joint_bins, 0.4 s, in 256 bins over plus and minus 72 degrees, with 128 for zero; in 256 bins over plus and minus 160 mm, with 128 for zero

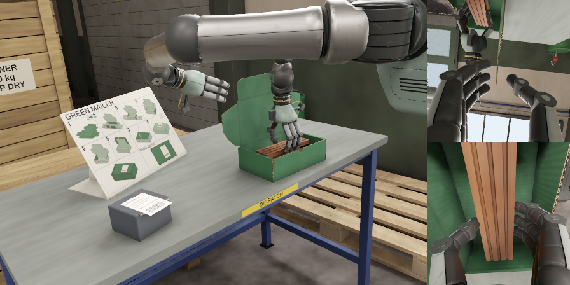R joints 95 4 -115 78 -66 10 -16, 555 -4 75, 0 0 -100, -100 0 0, 51, tips 0 -39 144, 23 30 146, 0 30 146, -23 29 146. L joints 93 48 -103 69 -37 62 -39, 650 181 282, -2 -91 -42, 100 0 -4, 25, tips 0 22 145, 23 -21 147, 0 -21 147, -23 -21 146. Torso joints 760. Base. Camera -347 906 541, 78 -54 -33, -59 -80 -8

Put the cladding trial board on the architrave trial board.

124 126 126 123 131 127 126 72 128 121 130 128 132 129 128 132 129 128 131 129 128 128 128 128 128 128 128 51 128 128 128 128 128 128 128 128 128 128 128 128 128 128 128 128
